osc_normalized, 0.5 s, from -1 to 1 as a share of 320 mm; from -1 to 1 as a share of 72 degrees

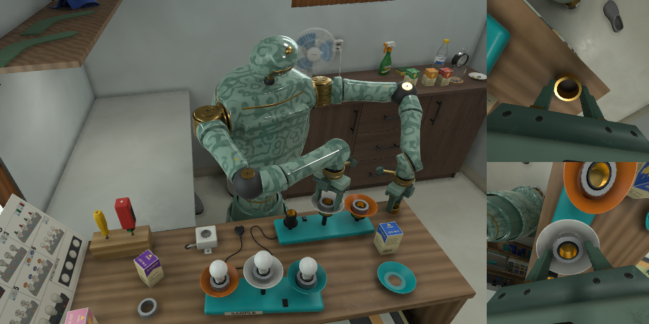R 429 32 144, 1 -1 -100, 96 27 0, 64. L 483 326 23, 0 -2 -100, -19 98 -2, 47. Base. Camera 1027 -581 949, -71 35 -61, 47 88 -3

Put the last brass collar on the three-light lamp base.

[0.002, 0.000, 0.095, -0.004, 0.006, 0.021, -0.12, -0.004, -0.008, 0.112, 0.000, 0.000, 0.035, 0.24, 0.000, 0.000, 0.000]
